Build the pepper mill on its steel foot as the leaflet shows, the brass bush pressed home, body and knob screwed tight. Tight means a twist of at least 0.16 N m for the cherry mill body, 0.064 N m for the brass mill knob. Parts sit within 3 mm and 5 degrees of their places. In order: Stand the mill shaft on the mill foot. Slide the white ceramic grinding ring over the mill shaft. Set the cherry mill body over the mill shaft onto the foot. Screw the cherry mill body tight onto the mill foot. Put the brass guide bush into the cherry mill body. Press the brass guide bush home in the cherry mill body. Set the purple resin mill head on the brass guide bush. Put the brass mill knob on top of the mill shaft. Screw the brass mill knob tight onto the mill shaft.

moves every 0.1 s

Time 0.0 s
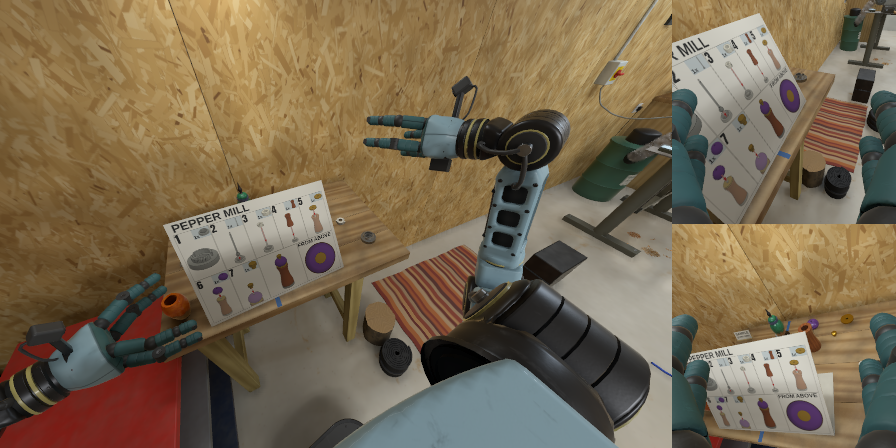C543 R528546361432526568572542556112t519434631i519566631m481566631r481434631e576605303 L428594296562515577577503437112t519566631i519434631m481434631r481566631e430622197

R500499498 L500500499
L500499498500500499500
L500496497500500497500
L500491496499500492500e496499496
L499485494499500487500e492497492
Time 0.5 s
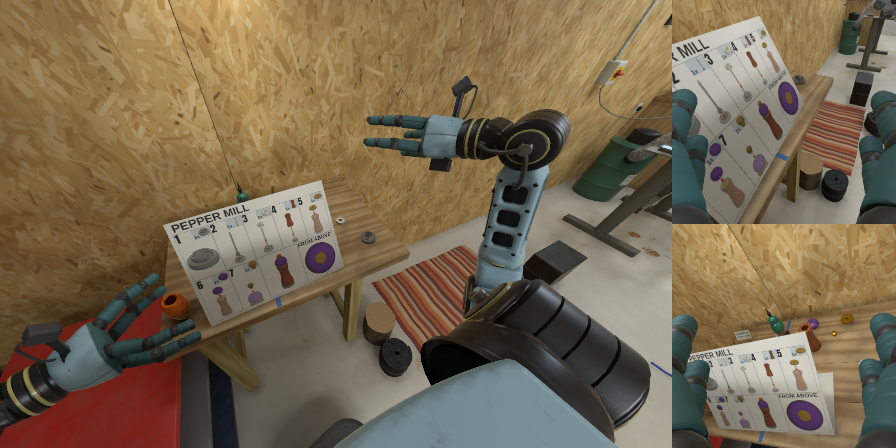C543 R528546361432526568572542556112t519434631i519566631m481566631r481434631e576605303 L428592296563513577578500437112t519566631i519434631m481434631r481566631e430621196

L498479491498500480500e489496488
L497472488497501473500e487495485
L495465485495502466500e485493483
L493459482493504460500e482491480
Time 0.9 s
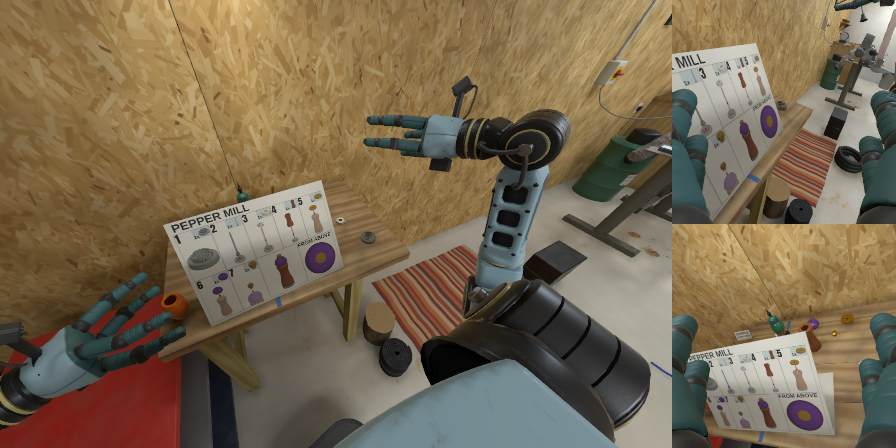C543 R528546361431526568572542556112t519434631i519566631m481566631r481434631e576605303 L427583293565498576574476437112t519566631i519434631m481434631r481566631e425620192

L489453479490506453500e480489478
L484448477487509446500e478486476
L477445477484513440500e477482474
L470443477482516435500e475479473
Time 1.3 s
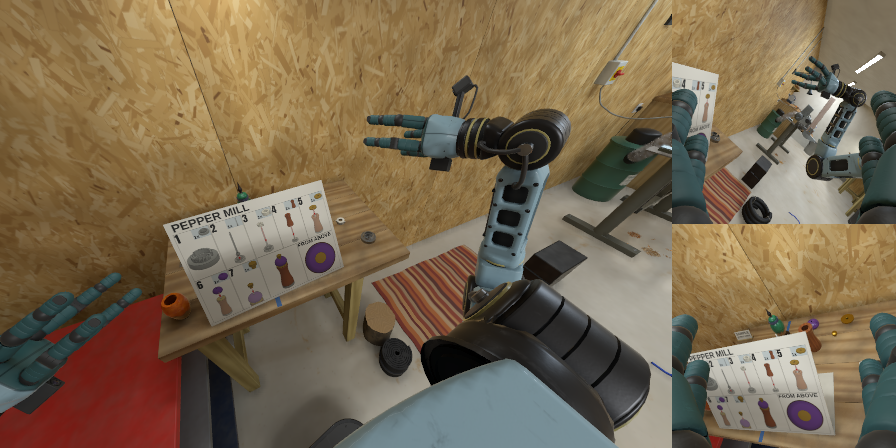C543 R528546361431526568571542556112t519434631i519566631m481566631r481434631e576604303 L422566286562471573539431439112t519566631i519434631m481434631r481566631e417615183

L463444479478520430500e475476473
L457448483475523425500e475473473
L452453489473527421500e475469474
L448462496471529417500e475466475
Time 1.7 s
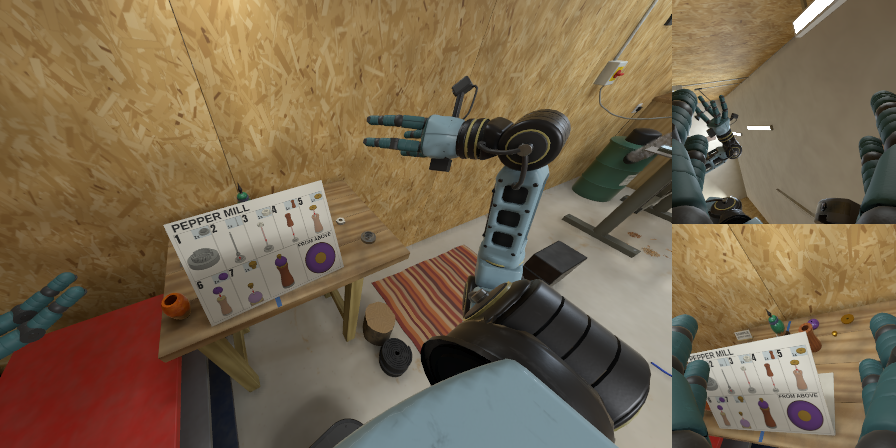C543 R528546361431526568571542556112t519434631i519566631m481566631r481434631e576605303 L408547280544446571456418464112t519566631i519434631m481434631r481566631e408605174

L447473504469531414500e475462477
L448486511468532411500e477460479
L453500517468532409500e478457482
L460514521467530408500e479456485
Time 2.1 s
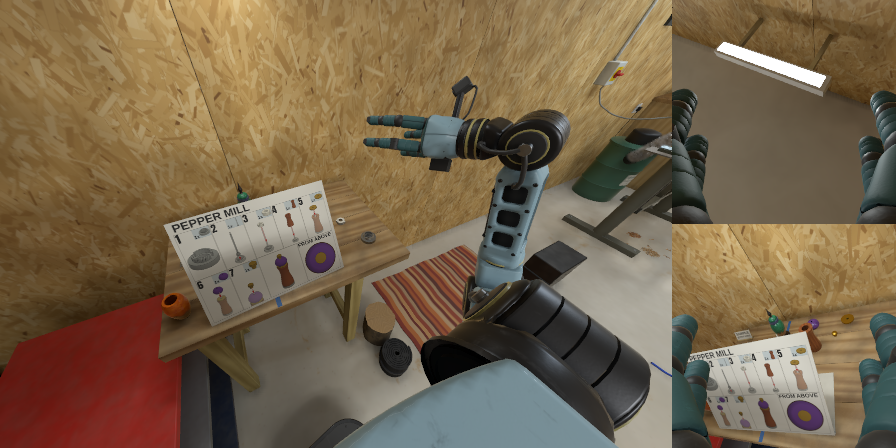C543 R528546361432526568572542556112t519434631i519566631m481566631r481434631e576605303 L390541283514445582401495513112t519566631i519434631m481434631r481566631e400591166

L471528523466527407500e481454488
L482537522465523408500
L492543519465518410500
L500544514465513413500
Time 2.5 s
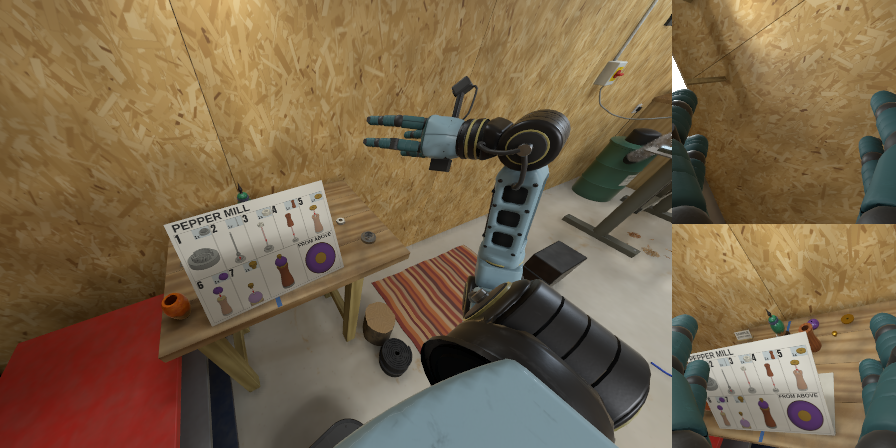C543 R528546361432526568572542556112t519434631i519566631m481566631r481434631e576605303 L381552292497478598459589519112t519566631i519434631m481434631r481566631e393575163

L506541508465507417500e487450503
L510533502465502422500e489450505
L511523497467496428500
L513513493469492436500
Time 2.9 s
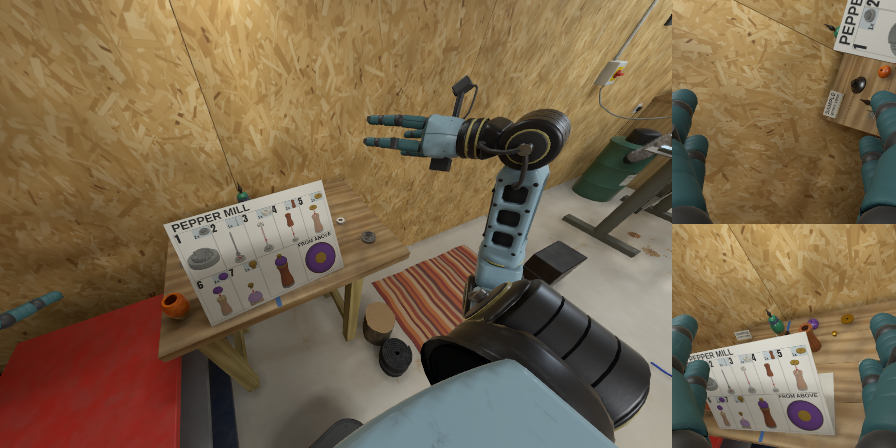C543 R528546361432526568572542556112t519434631i519566631m481566631r481434631e576604303 L384566294503521598550584480112t519566631i519434631m481434631r481566631e389558164

L514505491471490443500
L515498490474489451500
L515493490477489459500
L514491491481489466500
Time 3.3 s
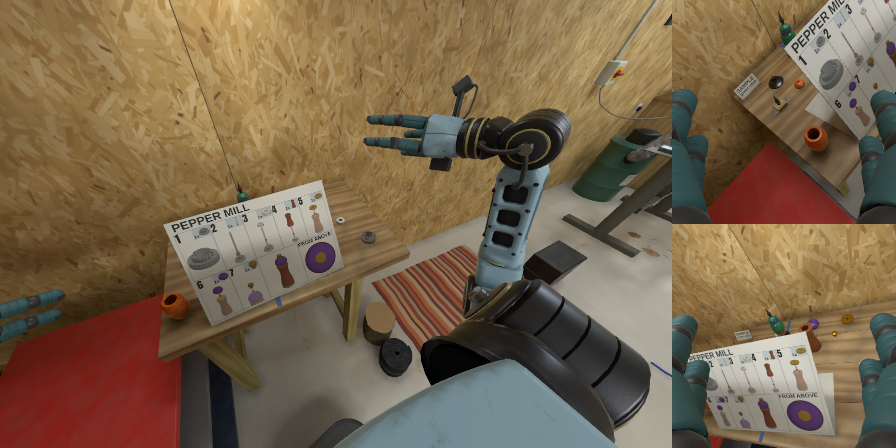C543 R528546361432526568572542556112t519434631i519566631m481566631r481434631e576604303 L388567291513547587591531470112t519566631i519434631m481434631r481566631e389543166

L512491492485491474500
L510492494489493481500
L507494495493496489500
hold
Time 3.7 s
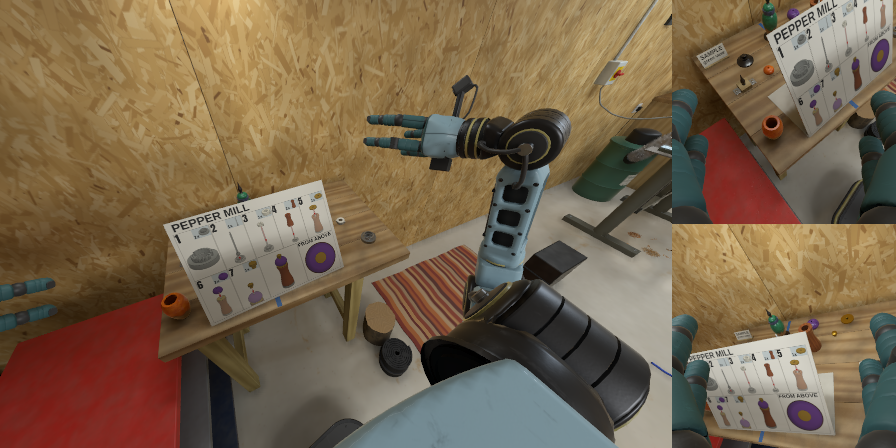C543 R528546361432526568572542556112t519434631i519566631m481566631r481434631e576604303 L392564289518556581597502477112t519566631i519434631m481434631r481566631e390536168

hold
hold
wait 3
L501499498
hold
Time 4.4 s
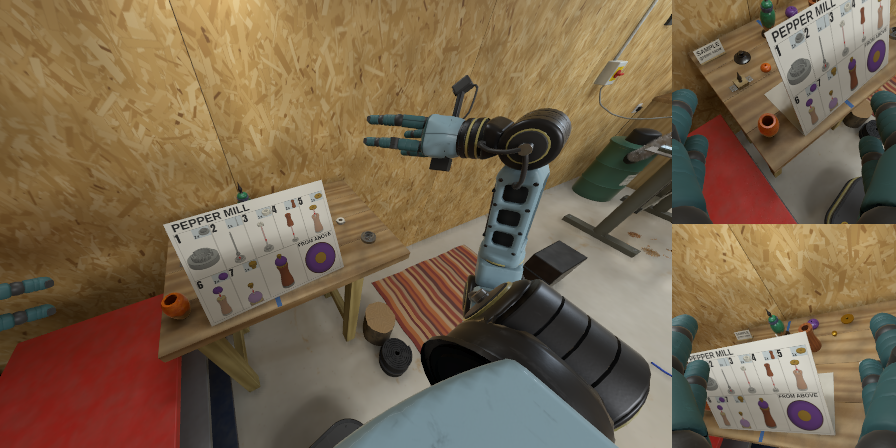C543 R528546361432526568572542556112t519434631i519566631m481566631r481434631e576604303 L392564288519556580597500477112t519566631i519434631m481434631r481566631e390536168

hold
hold
R501483499
R501466499
R501453499
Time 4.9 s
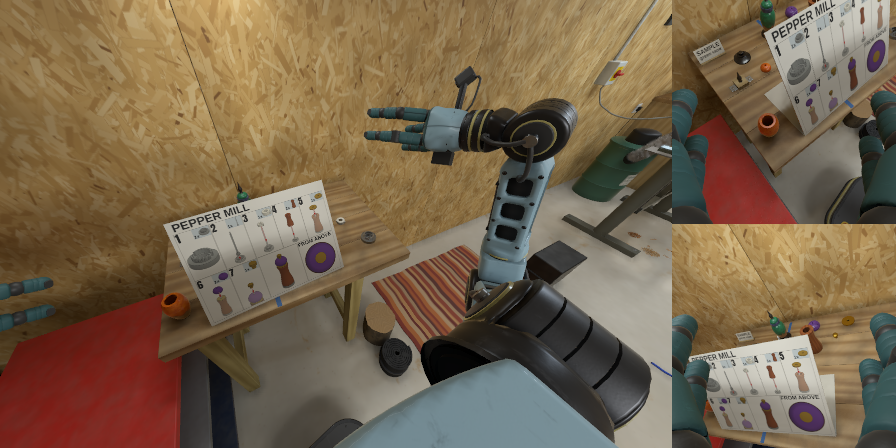C543 R528541361431526568572542556112t519434631i519566631m481566631r481434631e578600307 L392564288519556580597500477112t519566631i519434631m481434631r481566631e390536168

R501452499
R501465498
hold
R501494498
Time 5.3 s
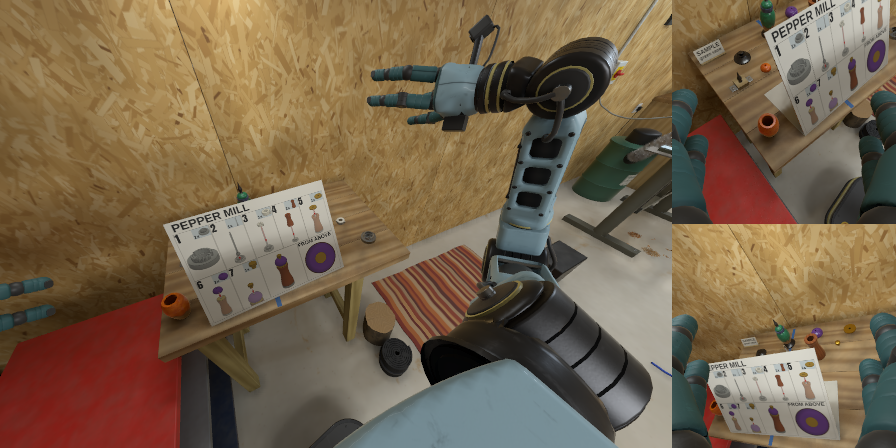C543 R528529361432527568572542556112t519434631i519566631m481566631r481434631e584587313 L392564288519556580597500477112t519566631i519434631m481434631r481566631e390536168

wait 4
R501499498
hold
hold
hold
